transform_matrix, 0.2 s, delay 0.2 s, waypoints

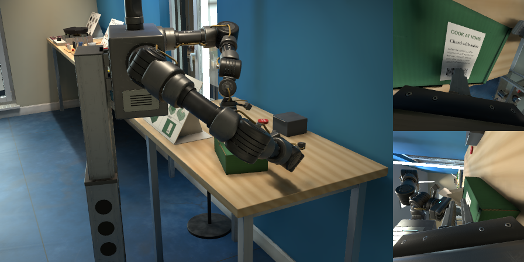R 494 -104 122, -9 99 -5, 30 -2 -95, 13. L 389 -12 92, -2 -34 -94, -4 -94 34, 0. Base. Camera -18 -1619 739, 16 93 -34, 98 -18 -3
right matrix: 0.948 0.304 -0.092 0.494 0.103 -0.021 0.994 -0.104 0.300 -0.953 -0.051 0.122; gripper: 0.013
left matrix: 0.999 -0.037 -0.018 0.389 -0.040 -0.939 -0.342 -0.012 -0.004 0.342 -0.940 0.092; gripper: 0.000
base: 0.000 0.000 0.000

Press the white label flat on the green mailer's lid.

right matrix: 0.971 0.236 -0.046 0.486 0.051 -0.013 0.999 -0.204 0.236 -0.972 -0.025 0.152
left matrix: 0.999 -0.036 -0.018 0.399 -0.040 -0.940 -0.340 -0.014 -0.005 0.340 -0.940 0.107
base: 0.000 0.000 -0.001
